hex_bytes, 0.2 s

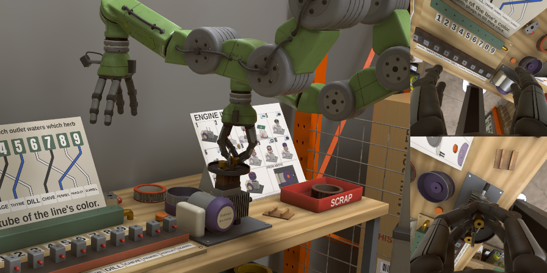R 111 444 1823, 1 100 0, 95 -1 -30, 0, tips 18 -8 144, 18 6 143, -18 16 146, -18 -15 146. L -202 304 1613, 0 100 0, 31 0 95, 126, tips 18 74 147, 18 -74 147, -18 -74 147, -18 74 147. Base. Camera 635, 1 21 98, 100 -5 0

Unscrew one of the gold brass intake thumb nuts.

7F77BF8017FE7F2493DBE80079F81180087481D80087B824800782823800800800800800800000800800800800800800800800800800800800800800800
